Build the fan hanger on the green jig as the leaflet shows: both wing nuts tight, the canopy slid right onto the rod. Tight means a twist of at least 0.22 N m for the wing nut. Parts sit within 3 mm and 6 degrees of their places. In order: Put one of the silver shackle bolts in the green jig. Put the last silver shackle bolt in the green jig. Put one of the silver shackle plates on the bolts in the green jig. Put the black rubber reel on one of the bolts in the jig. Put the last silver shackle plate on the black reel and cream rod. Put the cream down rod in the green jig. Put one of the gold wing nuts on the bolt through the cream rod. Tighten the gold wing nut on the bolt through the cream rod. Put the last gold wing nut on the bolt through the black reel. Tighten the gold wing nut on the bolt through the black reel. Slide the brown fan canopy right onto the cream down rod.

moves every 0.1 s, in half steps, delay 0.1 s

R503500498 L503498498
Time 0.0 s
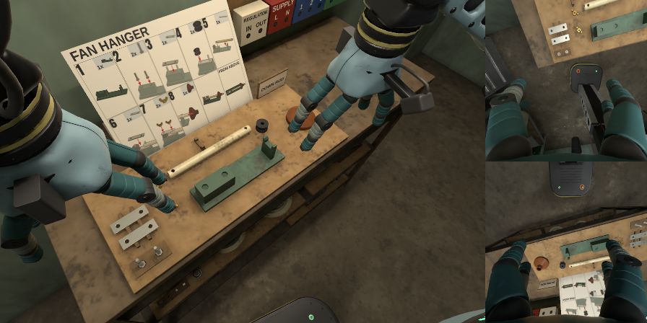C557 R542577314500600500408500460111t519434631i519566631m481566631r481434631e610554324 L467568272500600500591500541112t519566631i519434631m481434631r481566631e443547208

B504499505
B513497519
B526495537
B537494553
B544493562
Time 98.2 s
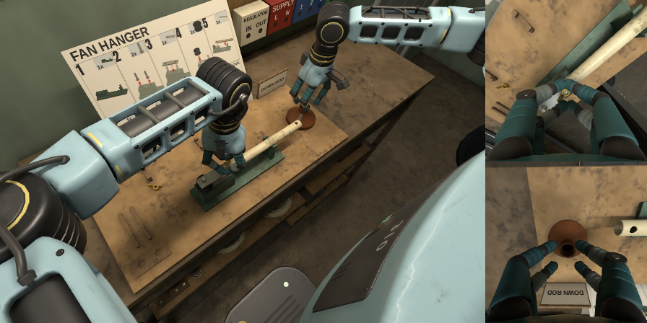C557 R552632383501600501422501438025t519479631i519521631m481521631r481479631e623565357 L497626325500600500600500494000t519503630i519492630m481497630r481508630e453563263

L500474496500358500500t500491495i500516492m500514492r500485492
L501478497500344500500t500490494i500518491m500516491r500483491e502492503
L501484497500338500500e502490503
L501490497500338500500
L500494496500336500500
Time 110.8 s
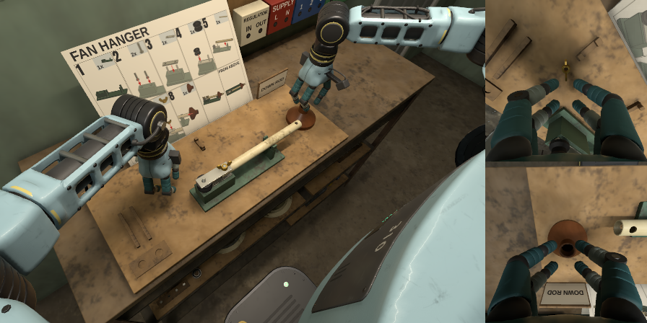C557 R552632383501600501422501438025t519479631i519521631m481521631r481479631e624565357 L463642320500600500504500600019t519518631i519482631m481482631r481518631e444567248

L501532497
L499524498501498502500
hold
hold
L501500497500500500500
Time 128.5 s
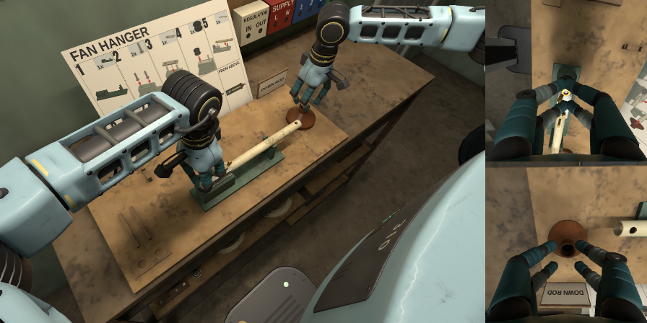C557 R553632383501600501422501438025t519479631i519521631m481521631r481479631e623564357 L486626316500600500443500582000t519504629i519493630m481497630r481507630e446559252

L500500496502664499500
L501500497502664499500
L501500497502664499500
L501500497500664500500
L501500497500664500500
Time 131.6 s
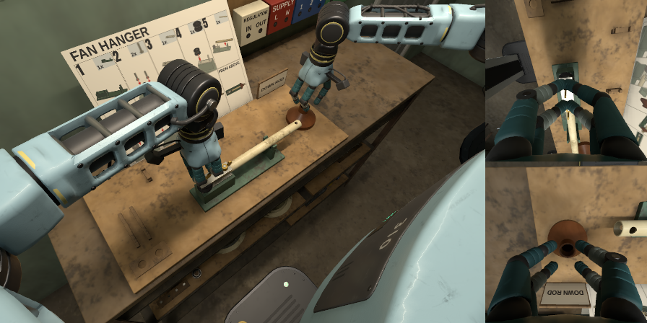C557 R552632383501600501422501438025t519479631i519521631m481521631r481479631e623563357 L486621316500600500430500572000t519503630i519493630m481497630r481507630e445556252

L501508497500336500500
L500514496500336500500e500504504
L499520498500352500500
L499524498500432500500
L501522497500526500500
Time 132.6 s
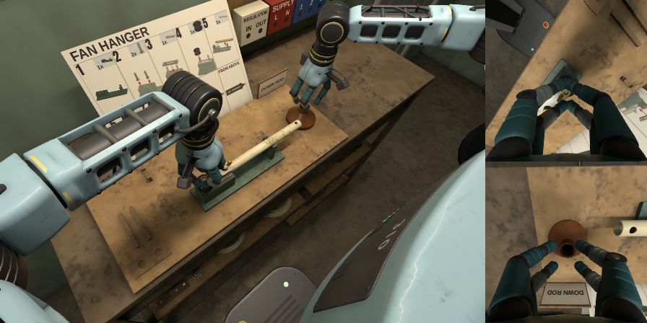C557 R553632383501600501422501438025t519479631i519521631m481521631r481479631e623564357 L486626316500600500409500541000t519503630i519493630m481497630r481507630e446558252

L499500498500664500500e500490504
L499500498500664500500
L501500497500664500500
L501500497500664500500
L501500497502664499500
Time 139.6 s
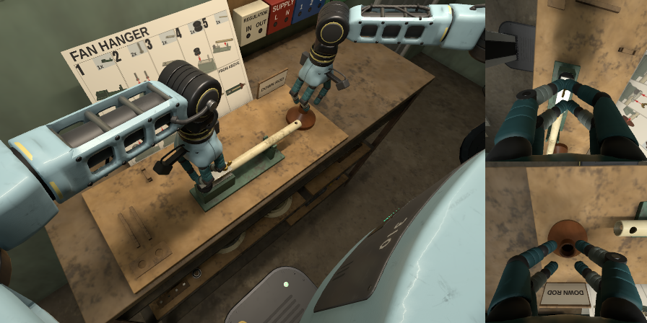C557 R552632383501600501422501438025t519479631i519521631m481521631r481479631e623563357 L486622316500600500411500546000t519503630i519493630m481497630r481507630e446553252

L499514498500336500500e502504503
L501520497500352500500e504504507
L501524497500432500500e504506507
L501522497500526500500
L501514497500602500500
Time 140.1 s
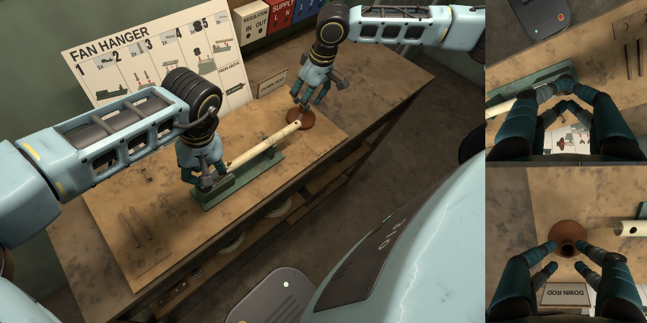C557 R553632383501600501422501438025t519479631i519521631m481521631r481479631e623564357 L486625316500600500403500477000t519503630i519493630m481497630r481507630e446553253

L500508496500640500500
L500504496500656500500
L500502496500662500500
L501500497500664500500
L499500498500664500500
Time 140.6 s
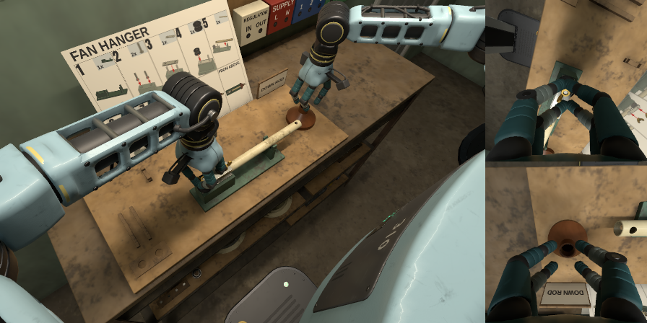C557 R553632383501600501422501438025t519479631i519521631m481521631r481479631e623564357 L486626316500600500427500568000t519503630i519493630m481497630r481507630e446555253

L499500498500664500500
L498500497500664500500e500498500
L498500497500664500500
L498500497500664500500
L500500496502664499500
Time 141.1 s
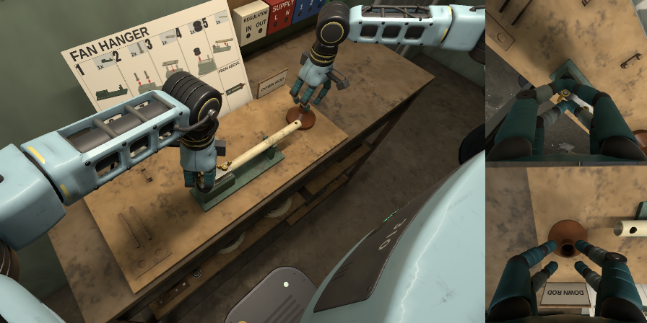C557 R553632383501600501422501438025t519479631i519521631m481521631r481479631e623564357 L486626316500600499526501597000t519503630i519493630m481497630r481507630e446555253

L500500496502664499500
L501500497502664499500
L499500498500664500500e501498502
L499500498500664500500
L499498498500648500500
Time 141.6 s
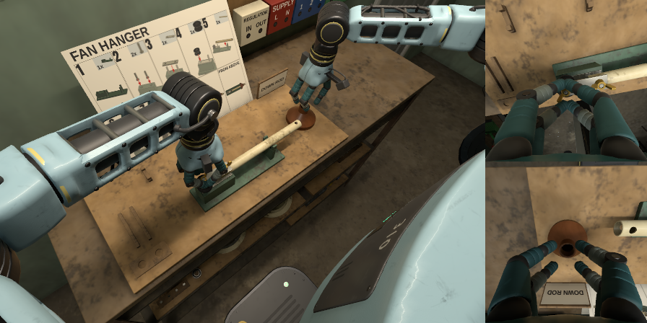C557 R552632383501600501422501438025t519479631i519521631m481521631r481479631e623564357 L486627316500600500597500523000t519503630i519493630m481497630r481507630e446555253

L499492498500568500500
L499482498500476500500
L500476496502398499500t500491496i500515493m500514493r500485493e498488497
Re498504501 L500474496502358499500t500493497i500513494m500512494r500487494e499484498
L500478496500344500500t500491496i500515493m500514493r500485493e501482497
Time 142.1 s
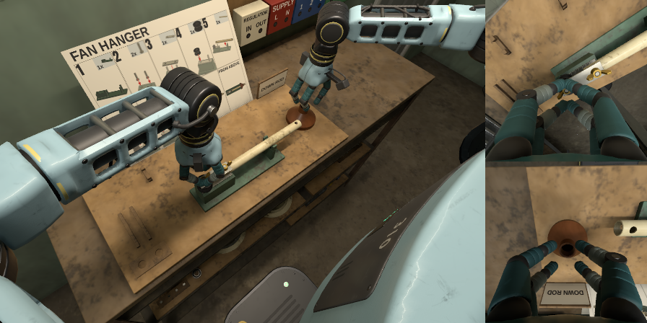C557 R552632383501600501422501438025t519479631i519521631m481521631r481479631e623563357 L486624316500600500596500529000t519504630i519493630m481496630r481507630e446553252

Re500506500 L501484497500338500500t500490495i500516492m500516491r500483492e503486501
L501488497500338500500t500489494i500517491m500517490r500483491e500494500
Re498494501 L501494497500336500500r500483491e501494502
L501498497500336500500
L500500496500336500500
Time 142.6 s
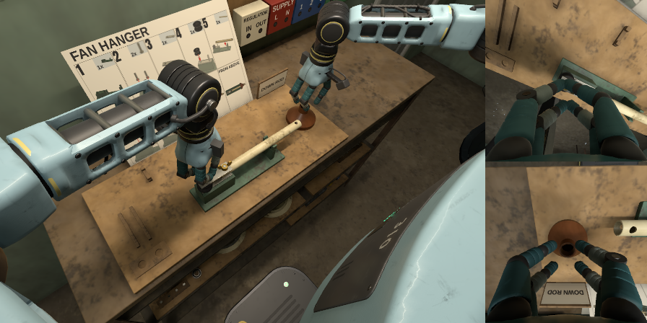C557 R552632383501600501422501438025t519479631i519521631m481521631r481479631e623564357 L486622316500600500520500598000t519503630i519493630m481497630r481507630e446551252

L501498497500336500500
L501498497500336500500
L501500497500336500500
L501500497500336500500
L499504498500336500500e501496502
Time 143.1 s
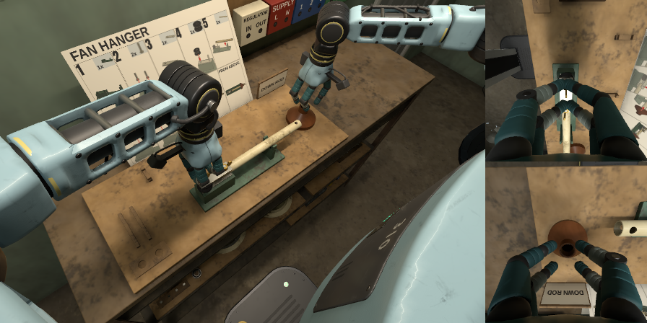C557 R553632383501600501422501438025t519479631i519521631m481521631r481479631e623564357 L486622316500600500423500564000t519503630i519493630m481497630r481507630e446551252

L499508498500336500500
L499514498500336500500
L500520496500352500500
L500524496500432500500
L500522496500526500500
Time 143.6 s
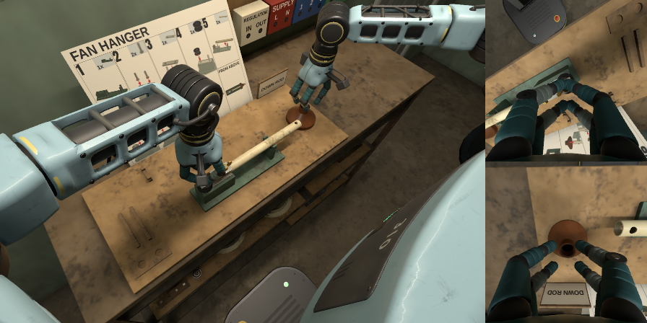C557 R553632383501600501422501438025t519479631i519521631m481521631r481479631e623564357 L486625316499600500404499472000t519503630i519493630m481497630r481507630e446552253

L501516497500602500500e502504503
L501508497502642499500
L499502498502656499500
L498500497500662500500
L498500497500662500500
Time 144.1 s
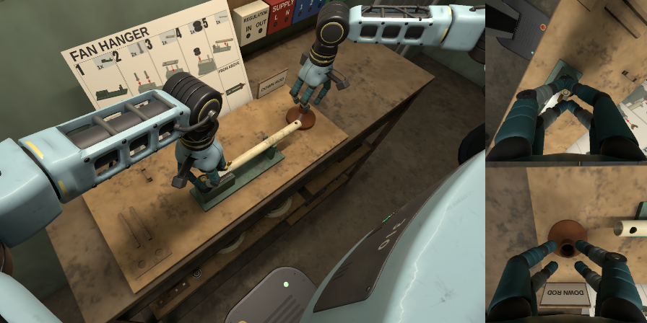C557 R553632383501600501422501438025t519479631i519521631m481521631r481479631e623564357 L486627316500600500414500551000t519503630i519493630m481497630r481507630e446553253

L500500496500664500500
L501500497500664500500
L501500497500664500500e501500502
L499500498500664500500
L499500498500664500500
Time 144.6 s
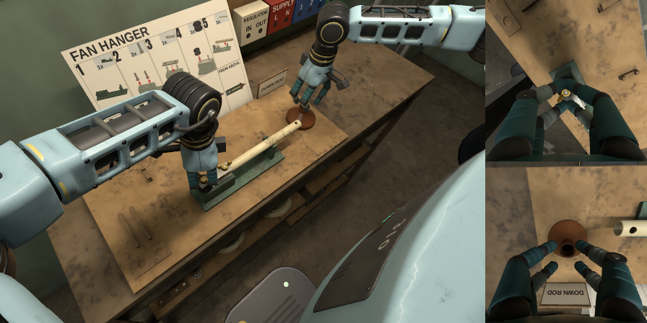C557 R552632383501600501422501438025t519479631i519521631m481521631r481479631e623564357 L486627316500600500504500600000t519503630i519493630m481497630r481507630e446553253

L499500498502664499500
L498500497502664499500
L498500497502664499500e500500500
L500500496500664500500
L501500497500664500500
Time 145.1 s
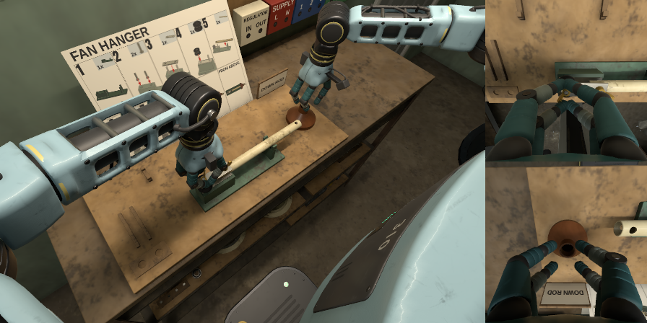C557 R552632383501600501422501438025t519479631i519521631m481521631r481479631e623564357 L486627316500600500590500543000t519503630i519493630m481497630r481507630e446553253

L501500497500656500500
L501500497502616499500
L501500497502570499500
hold
L498500497500512500500
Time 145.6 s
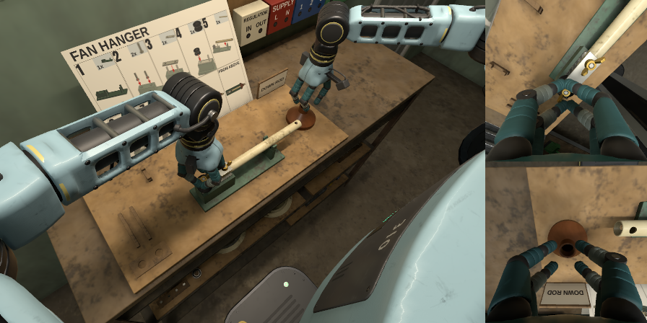C557 R552632383501600501422501438025t519479631i519521631m481521631r481479631e623564357 L486627316500600500596500473000t519503630i519493630m481497630r481507630e446554253

hold
Lt499493497i500512494m500511494r500488494
hold
L501500497500492500500i500513494m500512494r500487494
L501492497500452500500t500496499i500507497m500507497r500493497
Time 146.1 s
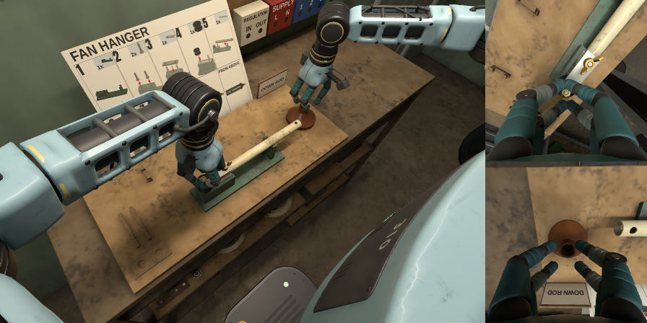C557 R553632383501600501422501438025t519479631i519521631m481521631r481479631e623564357 L486627316500600500596500472000t519504630i519493630m481497630r481508630e446554253

L501484497500406500500t500495498i500508496m500508496r500492496e501490502
L501476497500368500500e502484499
L501474497500348500500t500493497i500511495m500510495r500489495e503480501
L501476497500340500500t500492496i500513494m500512494r500487494
L501480497500336500500t500491496i500515493m500514493r500485493
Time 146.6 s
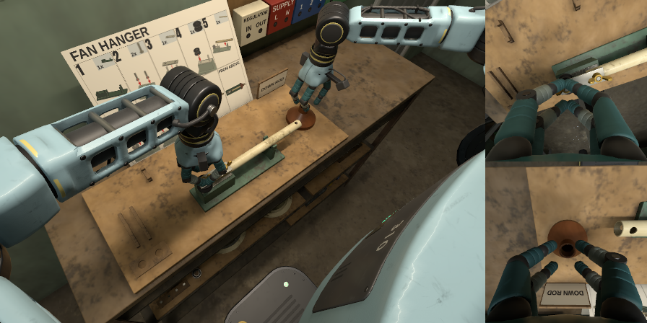C557 R552632383501600501422501438025t519479631i519521631m481521631r481479631e623565357 L486623316500600500588500548000t519504630i519492630m481496630r481508630e446551253

L500488496500336500500t500490495i500516492m500516491r500484492
L500494496500336500500t500489494i500518491m500517490r500482491
L501498497500336500500
L501498497500336500500
L501498497500336500500
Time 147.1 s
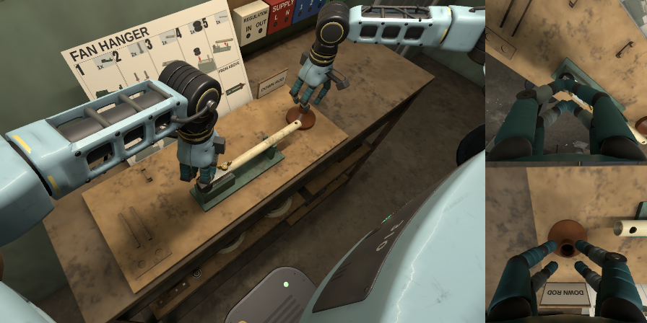C557 R552632383501600501422501438025t519479631i519521631m481521631r481479631e623565357 L486622316500600500499500600000t519503630i519492630m481497630r481507630e446550252

L501498497500336500500
L499500498500336500500e502492503
L499500498500336500500
L499504498500336500500
L501508497500336500500
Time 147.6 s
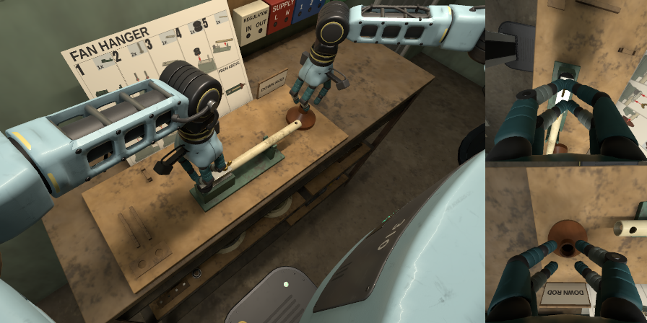C557 R553632383501600501422501438025t519479631i519521631m481521631r481479631e623564357 L486622316500600500411500546000t519503630i519492630m481497630r481507630e447549253

L500514496500336500500e502500503
L500520496500352500500e503500505
L500522496500432500500e503504505
L501522497500526500500e503508505
L501516497500602500500
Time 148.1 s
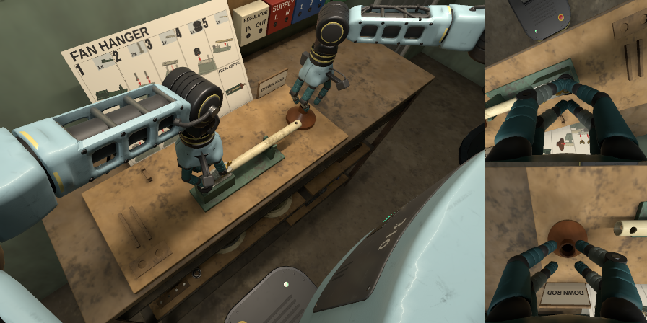C557 R553632383501600501422501438025t519479631i519521631m481521631r481479631e623564357 L486625316500600500403500476000t519503630i519492630m481497630r481507630e447549254

L499510498500642500500
L499504498500658500500
L498500497500664500500
L500500496500666500500
L500500496500666500500e500500500
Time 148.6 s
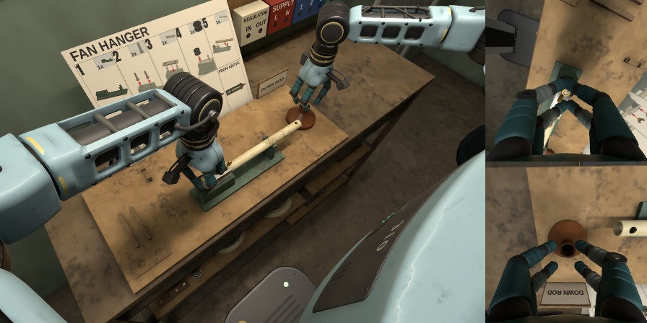C557 R553632383501600501422501438025t519479631i519521631m481521631r481479631e623565357 L486627316500600500427500569000t519503630i519492630m481497630r481507630e447551254

L501500497500666500500
L501500497500666500500
L499500498500666500500
L499500498500666500500
L499500498500666500500
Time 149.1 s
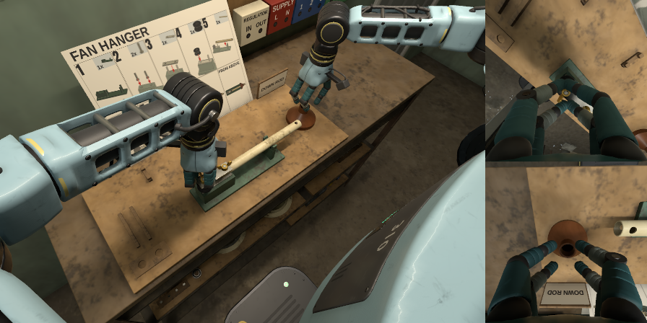C557 R553632383501600501422501438025t519479631i519521631m481521631r481479631e623565357 L486627316500600500528500596000t519503630i519492630m481497630r481507630e447552254

L499500498500666500500
L499500498500666500500e501500502
L499500498499658498500
L499500498499618498500
hold
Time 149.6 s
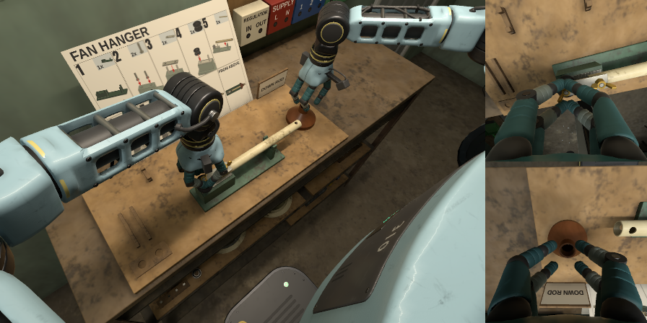C557 R553632383501600501422501438025t519479631i519521631m481521631r481479631e623564357 L486627316500600499597500525000t519502629i519492631m481497630r481508631e447552254

L499500498502532499500
hold
hold
L501500497500502500500
L501500497500504500500
L501500497500520500500
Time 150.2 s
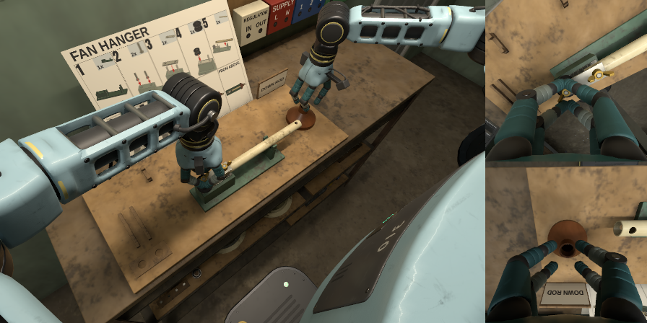C557 R552632383501600501422501438025t519479631i519521631m481521631r481479631e623564357 L486627316500600500599500512000t520502629i519492631m481497630r481508631e446552253

L501500497500540500500
L501500497500556500500
L501500497500560500500
L501500497500546500500
hold
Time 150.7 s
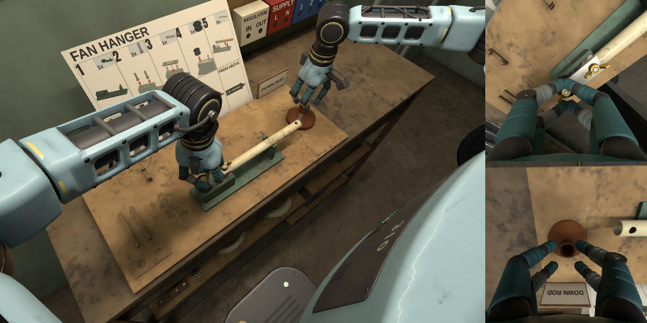C557 R552632383501600501422501438025t519479631i519521631m481521631r481479631e623564357 L486627316500600500599500486000t520502629i519492631m481498630r481508631e446553253

L499500498500514500500
hold
hold
hold
R498504497498500501500 L501500497500486500500t498488494i500523487m500520488r500477487
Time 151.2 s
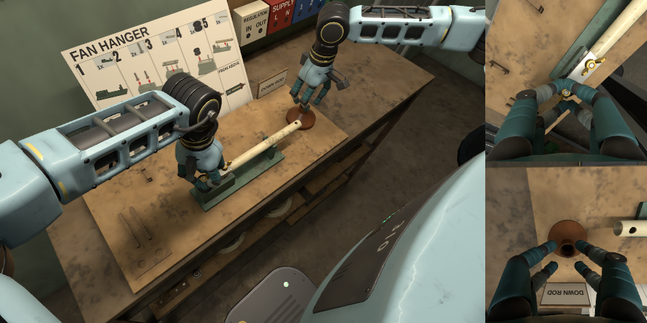C557 R553632383501600501422501438025t519479631i519521631m481521631r481479631e623564357 L486627316500600500598500478000t520502629i519492631m481498630r481508631e446553253

R498512497 L501500497500470500500t498480487i500534476m500531477r500466476
R497524495 L501500497500456500500t498477483i500539469m500535470r500462469
R499534494498500501500 L501500497500454500500t499476483m500536469r500462469
R499534494 L501490497500464500500t500476483
R500528496 L500478496
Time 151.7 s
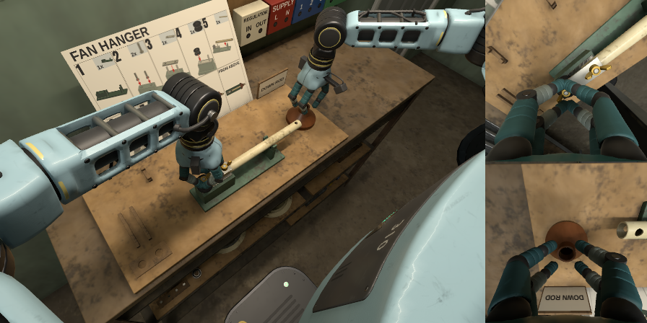C557 R552637383500600500422500437025t519479631i519521631m481521631r481479631e623566357 L486627316500600500600500501000t519502629i519492630m481498630r481507630e446553253

R500516496 L492460491500494500500
R501508497t500505500i500495500m500494500r500505500 L481452481500506500500t500477484r500463470
L463454462500518500500t500486490i500528480m500525481r500473481e477476455
Rt500505500i500495500m500494500r500505500 L442466444500530500500t500506499i500505495m500501496r500496495e469480434
Rt500505500i500495500m500494500r500505500 L432476431500536500500t500519502i500487500m500482501r500514500
